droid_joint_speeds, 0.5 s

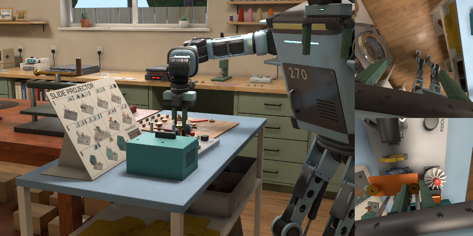R joints 100 42 -90 99 81 -84 10, 499 -212 909, 0 0 -100, -74 68 0, 24. L joints 143 68 -86 123 -59 111 -110, 333 313 1199, 0 0 -100, 15 -99 0, 110. Torso joints 459. Base. Camera 1175 1206 1282, -42 -88 -22, -90 43 0

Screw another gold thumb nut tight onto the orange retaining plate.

[-0.07, -0.01, 0.11, -0.01, -0.04, -0.07, 1.93, 1.00, 0.01, 0.00, 0.00, 0.00, 0.00, 0.00, 0.00, 0.00, -0.002, 0.000, 0.000, 0.000]
